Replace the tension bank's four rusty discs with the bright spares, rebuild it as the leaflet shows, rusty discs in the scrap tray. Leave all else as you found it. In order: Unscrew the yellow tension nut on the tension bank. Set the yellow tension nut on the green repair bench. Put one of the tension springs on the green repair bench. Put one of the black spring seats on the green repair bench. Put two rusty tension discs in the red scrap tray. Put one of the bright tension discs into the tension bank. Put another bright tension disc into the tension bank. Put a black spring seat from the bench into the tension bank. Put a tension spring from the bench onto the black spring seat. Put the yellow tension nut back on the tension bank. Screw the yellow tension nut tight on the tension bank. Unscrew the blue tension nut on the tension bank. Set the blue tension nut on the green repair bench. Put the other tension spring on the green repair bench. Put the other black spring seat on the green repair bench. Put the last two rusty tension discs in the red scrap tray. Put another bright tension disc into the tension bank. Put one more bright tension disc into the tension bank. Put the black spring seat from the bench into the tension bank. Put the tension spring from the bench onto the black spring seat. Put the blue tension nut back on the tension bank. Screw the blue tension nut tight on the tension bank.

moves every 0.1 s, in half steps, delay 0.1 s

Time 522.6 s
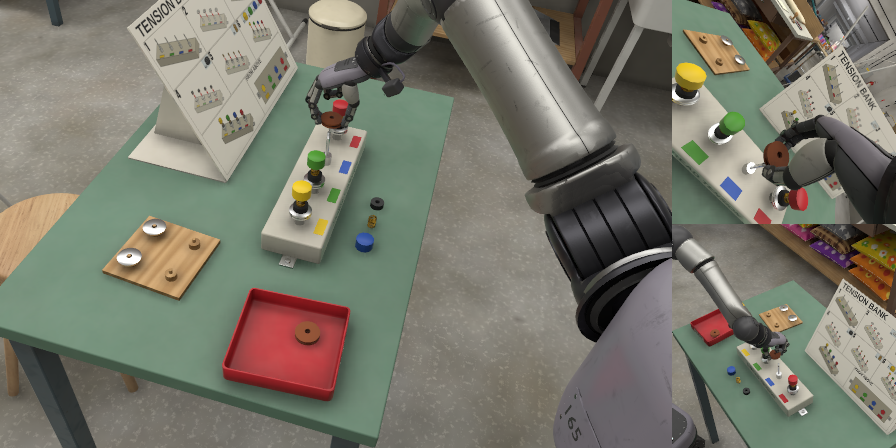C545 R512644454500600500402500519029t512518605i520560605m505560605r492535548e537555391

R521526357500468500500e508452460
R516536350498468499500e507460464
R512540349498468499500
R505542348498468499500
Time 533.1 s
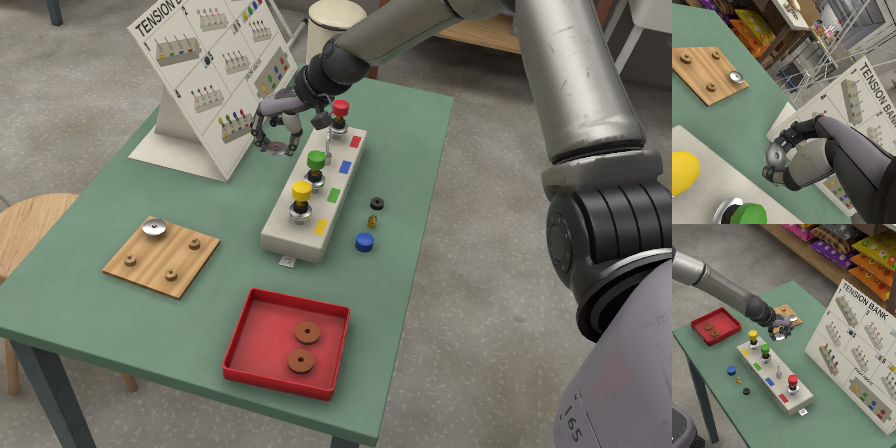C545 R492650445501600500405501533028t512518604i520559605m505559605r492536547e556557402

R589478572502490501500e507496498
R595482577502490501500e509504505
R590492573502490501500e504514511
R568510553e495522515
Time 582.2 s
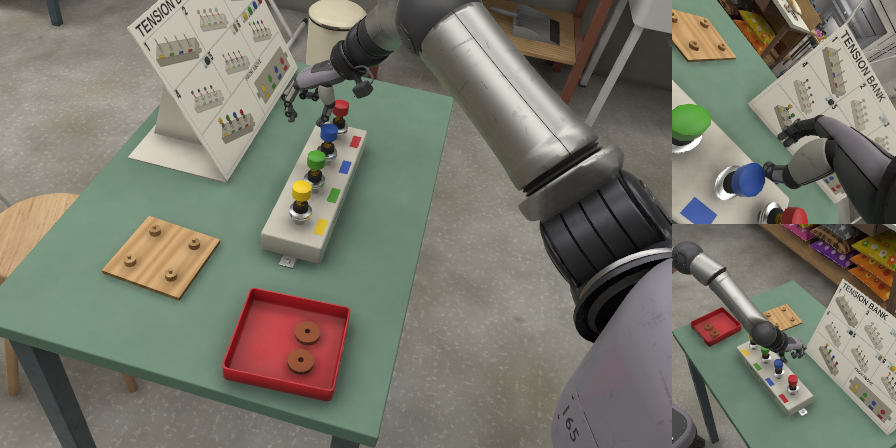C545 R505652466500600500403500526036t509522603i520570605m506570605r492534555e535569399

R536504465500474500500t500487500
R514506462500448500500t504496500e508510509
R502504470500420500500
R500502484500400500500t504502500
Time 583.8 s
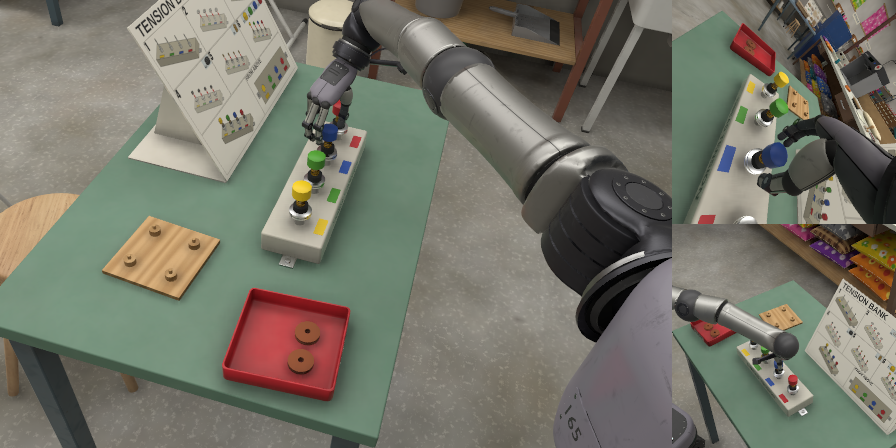C545 R511653461500600500433500426050t512508604i520570605m506570605r492534555e548599411

hold
hold
hold
hold
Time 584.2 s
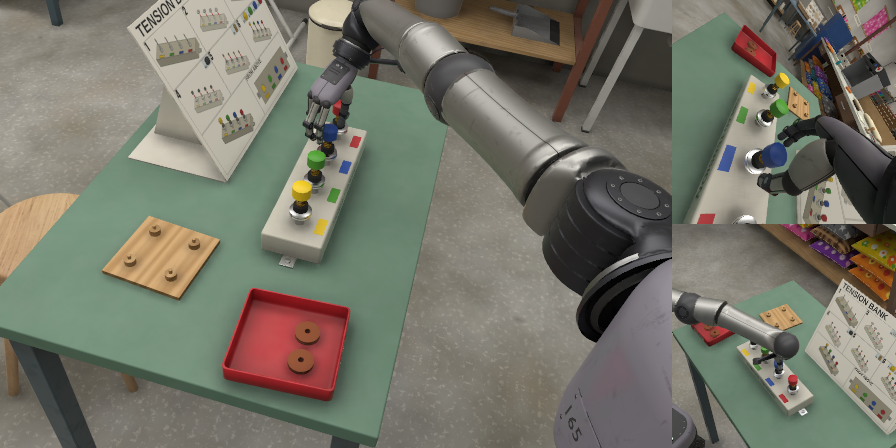C545 R511653461500600500433500426050t512508604i520570605m506570605r492534555e548599411

hold
Rt500503500i500498500m500498500
Rt500511500i500489500m500490500
Rt500513500i500488500m500488500
Rt500512500i500488500m500488500
Rt500509500i500495500m500495500
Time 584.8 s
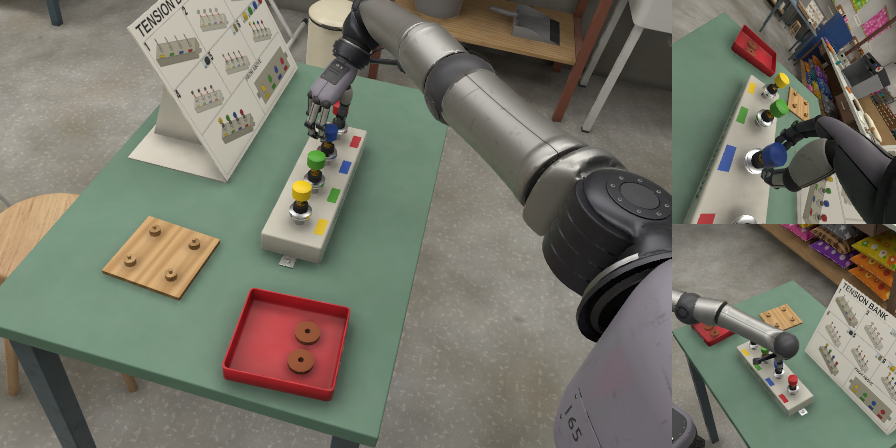C545 R511653461500600500433500426027t512519604i520559605m506559605r492534555e548599411

Rt500502500i500501500m500495500
Ri499497499m500498499
Rt501508498i499494499m500495498r500500498
Rt501512497i499492498m499494497
R501500496500506500500t501509498i499494499r500500498e490472496
R501500496500516500500t501511497i499492498m500494498r500500498
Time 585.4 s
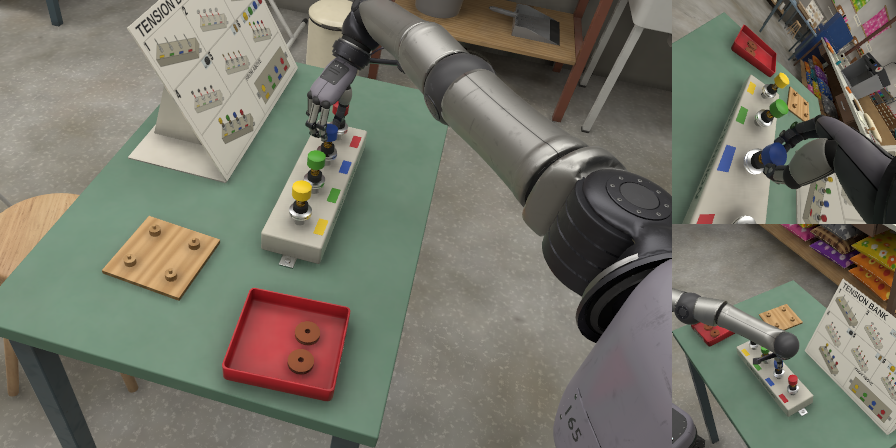C545 R511653461500600500433500426023t512521604i520558605m505557605r492534553e548599411

R501498496500524500500r500500498
R501498496500528500500r500500498
R501498496500536500500i499494499m500495499r500500498
R503498497501546498500
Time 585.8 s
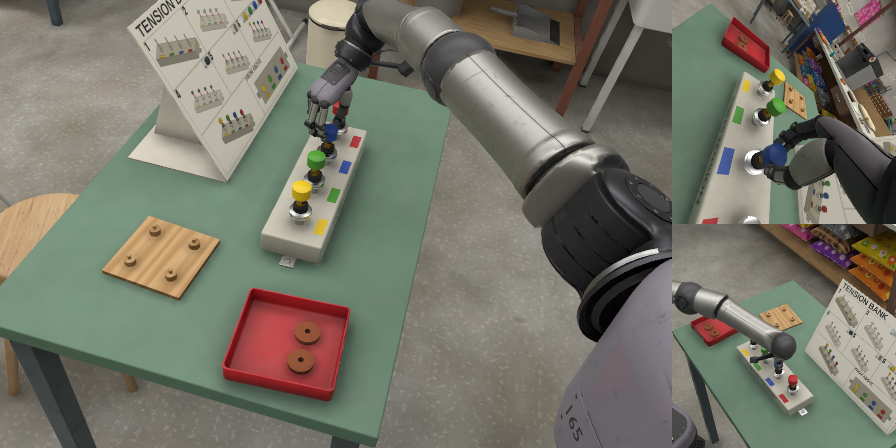C545 R511653461500600499425499434022t511521604i520557605m506556605r492534551e545588410

R503498497501556498500t503512498i499494499r500500498
R503496497501560498500t505513497i499493498r500500498
R503496497500562500500t506515496m499494498
R503498497500562500500t507516496i499492498r500501498
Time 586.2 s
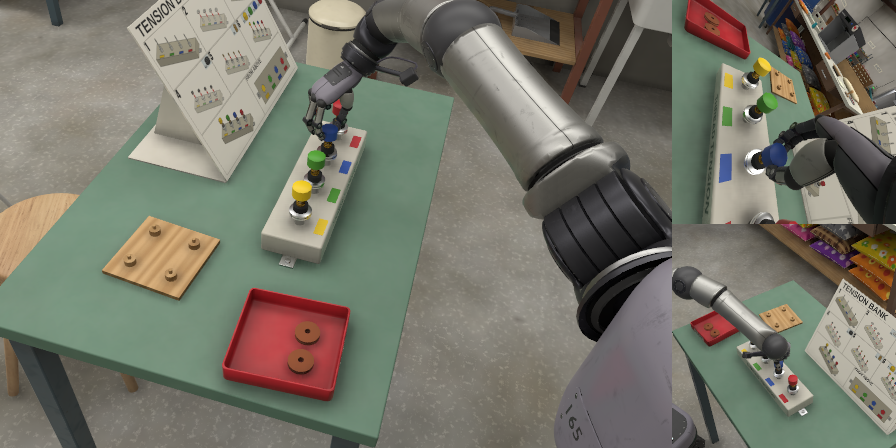C545 R511653461500600500409500458021t509522604i520556605m506555605r492534549e542577407

R501498496500562500500
R501498496500562500500i498492498m500494498
R501498496500554500500t508515496r500501499
R501496496500542500500
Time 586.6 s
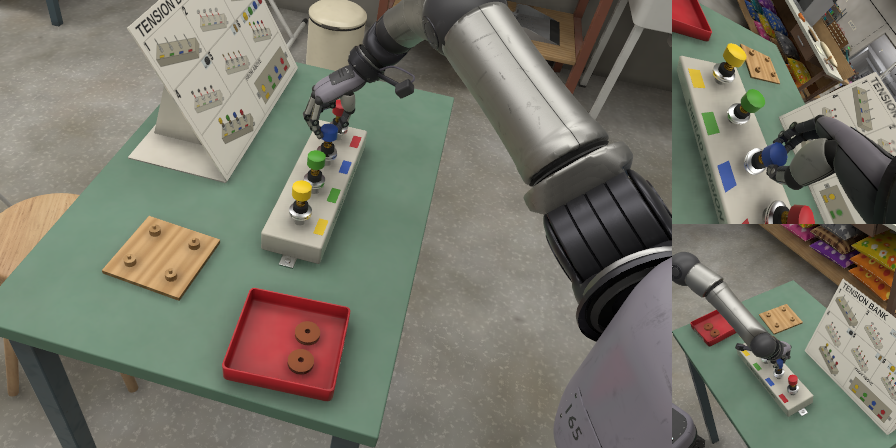C545 R511653461500600500401500490020t508523604i521556605m505555605r492535547e541570403

R501498496501532498500
R501498496501526498500e488488487
R500498494500522500500t510515496
R501498496500500500500
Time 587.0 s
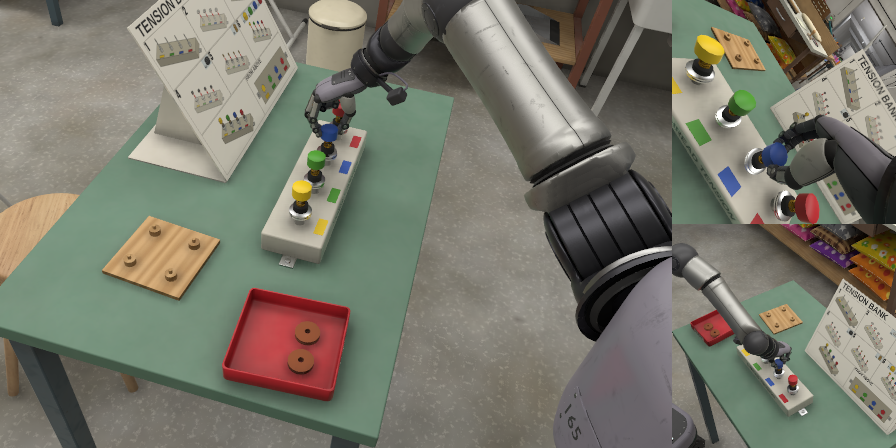C545 R511653461500600500400500508020t508523604i520556605m505555605r492536547e539567401

hold
hold
Rt511515496i498491497m500493497
hold
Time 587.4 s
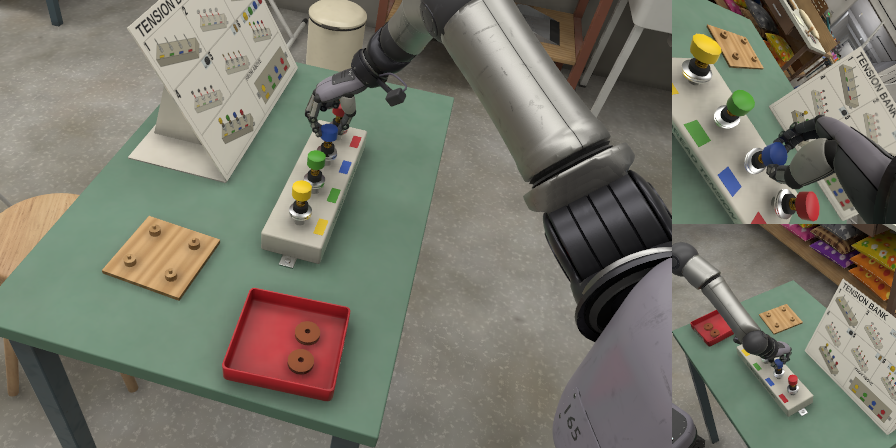C545 R511653461500600500400500507020t509523604i520557605m505555605r492536547e540567401

R501498496500500500500
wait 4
Rt506507499i499495499m500496499
Rt499500500i500499500m500499500
Rt500499500i500501500m500501500
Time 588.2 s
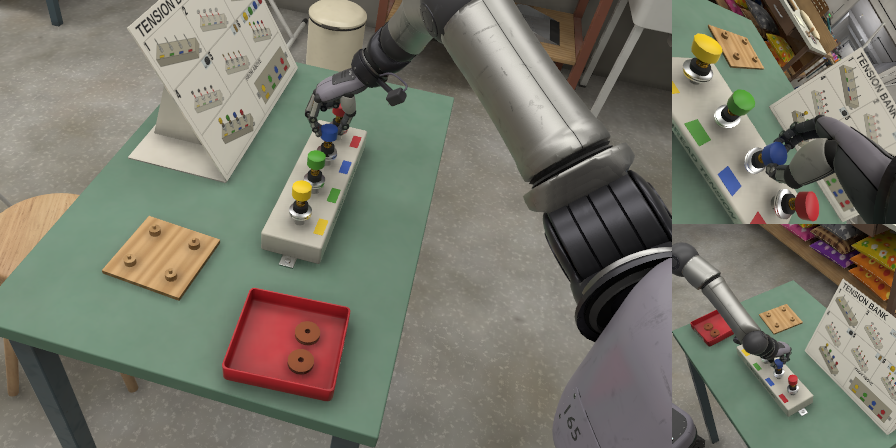C545 R511653461500600500400500507022t510522604i521557605m505556605r492536547e540567401

R500498497t500497500i500503500m500503500
Rt501496500i500504500m500503500
Rt501492500i500508500m500508500r500499502
Rt502490500i500509500m500510500r500499504
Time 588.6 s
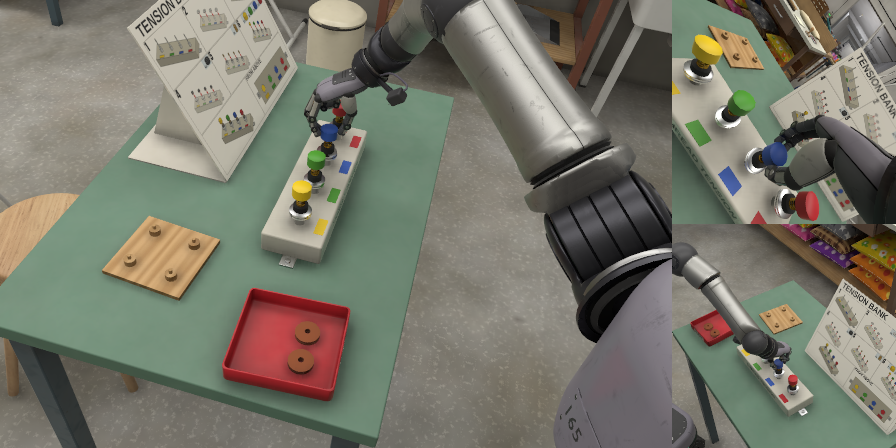C545 R511653461500600500400500507031t510518604i521562606m505561606r492536547e539567401

Ri499506500r500500505
Rr500499505
Rt501498501r500499504
Rr500499504
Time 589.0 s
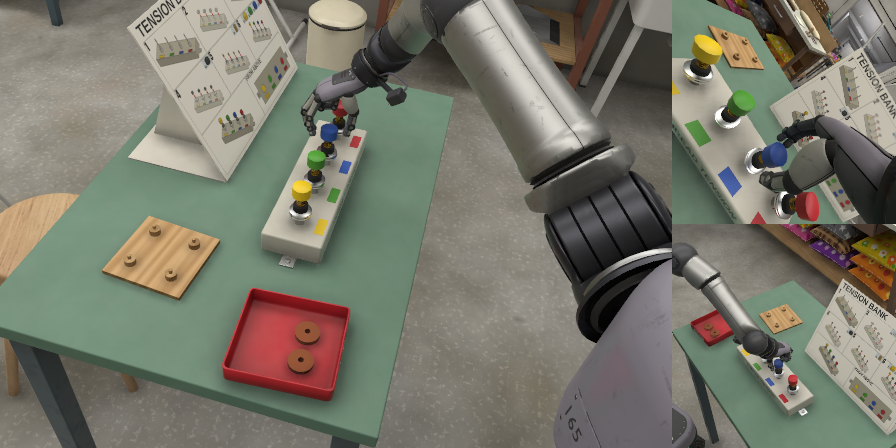C545 R511653461500600500400500507045t512510604i520568605m505569606r492534553e539567401

Rt501500500
R501488498
R500468497
R511444494500498500500
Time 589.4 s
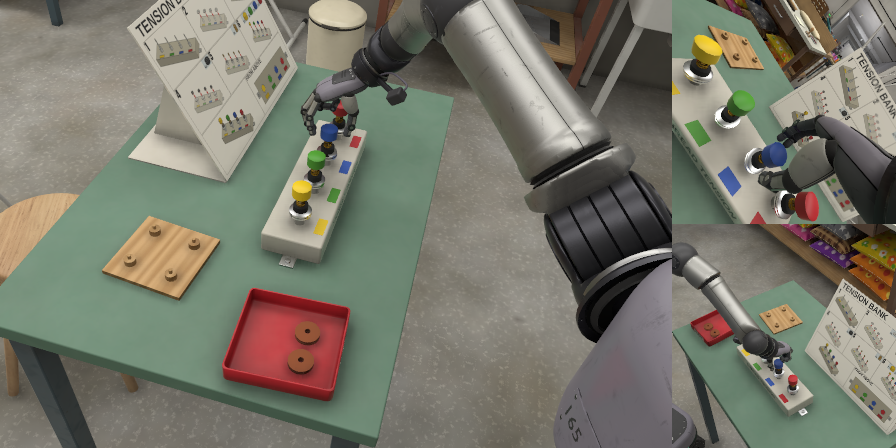C545 R511652461500600500400500507045t512510604i520568605m505569606r492534555e539567401

R528420489
R548408484
R565408480
R568418477
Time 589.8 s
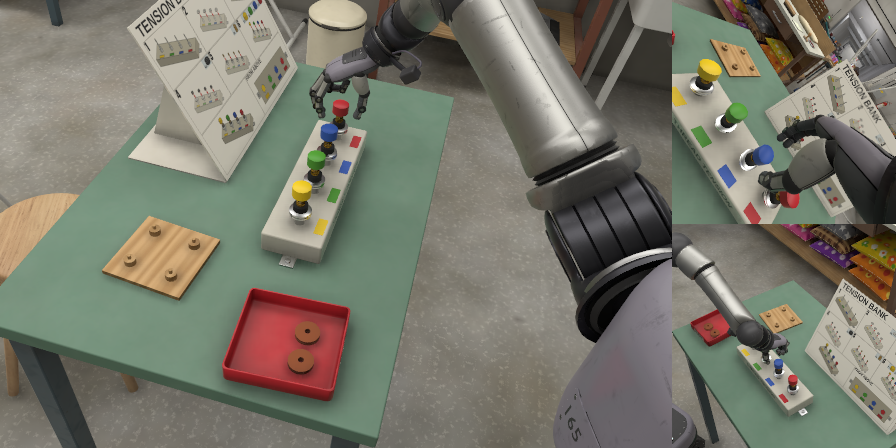C545 R517640459500600500400500506045t512510604i520568605m505569606r492534555e541558397

R561434479
R546454484
Re501488490
R512488495
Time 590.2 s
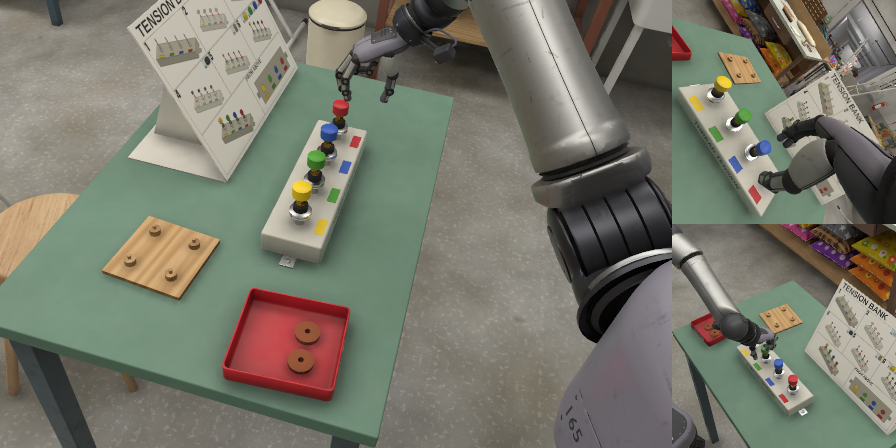C545 R525631457500600500400500506045t512510604i520568605m505569606r492534555e543552393

hold
hold
hold
hold
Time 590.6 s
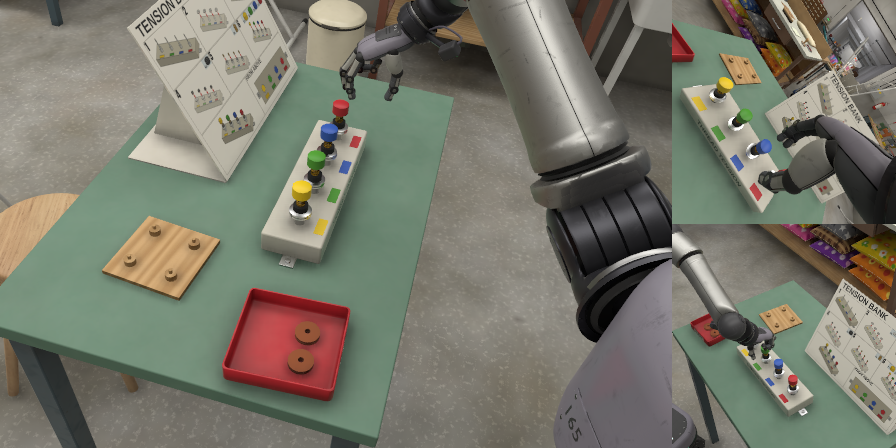C545 R525631456500600500400500506045t512510604i520568605m505569606r492534555e542552393

hold
hold
hold
hold
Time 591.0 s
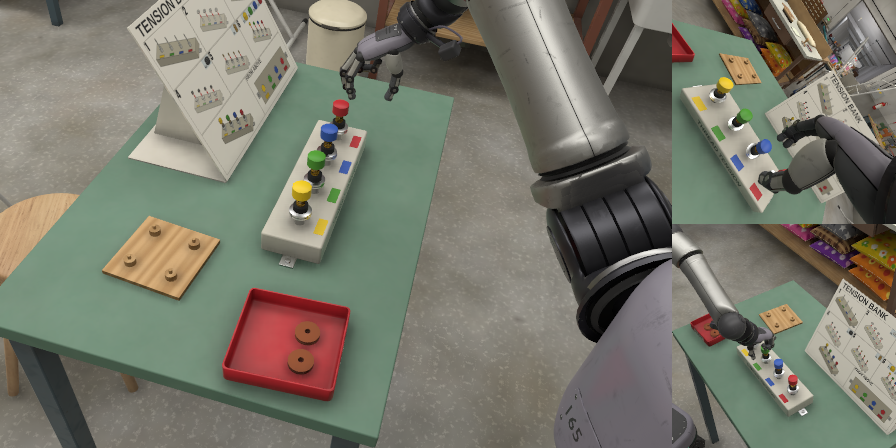C545 R525631456500600500400500506045t512510604i520568605m505569606r492534555e542552393

hold
hold
hold
hold
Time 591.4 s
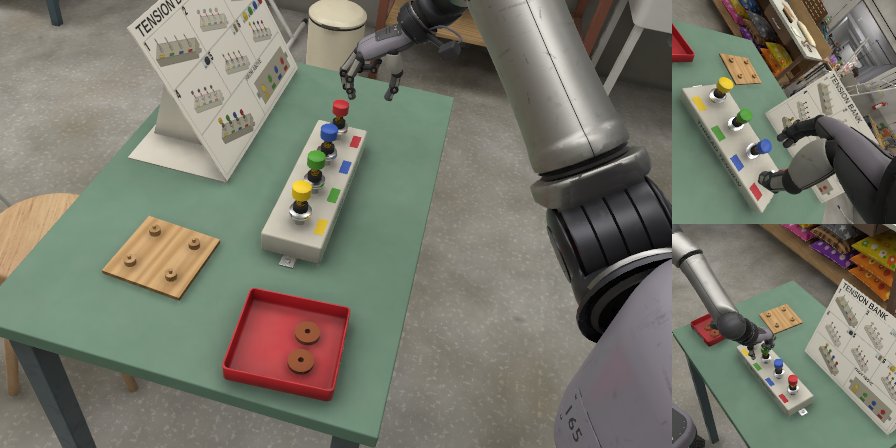C545 R525631456500600500400500506045t512510604i520568605m505569606r492534555e542553393

done
